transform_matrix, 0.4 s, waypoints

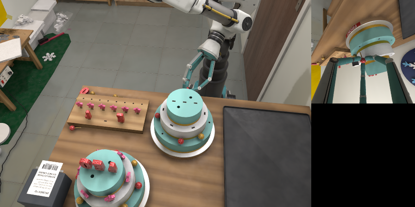R 444 -97 955, 76 -33 -56, 65 45 62, 14, tips 0 -14 198, 11 6 199, -12 6 198. Base. Camera 1039 -28 1638, -58 -20 -79, -27 96 -4
matrix: -0.046 0.646 0.762 0.444 0.832 0.447 -0.328 -0.097 -0.553 0.619 -0.558 0.955; gripper: 0.014; thumb: 0.000 -0.014 0.198; index: 0.011 0.006 0.199; middle: -0.012 0.006 0.198
base: 0.000 0.000 0.000

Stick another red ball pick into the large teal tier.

matrix: -0.050 0.649 0.759 0.449 0.833 0.446 -0.326 -0.099 -0.551 0.616 -0.563 0.947; gripper: 0.000; thumb: 0.000 -0.008 0.196; index: 0.002 0.001 0.195; middle: -0.003 0.002 0.195
